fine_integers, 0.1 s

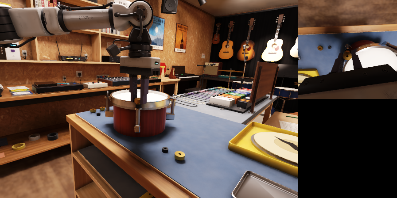R 791 -27 149, 0 0 -100, -18 98 0, 25. Base. Camera 481 -368 263, 70 67 -24, 70 -71 5
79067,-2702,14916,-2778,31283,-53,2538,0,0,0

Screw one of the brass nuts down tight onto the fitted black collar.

79041,-2673,14925,5415,30945,-55,42,2,8,2
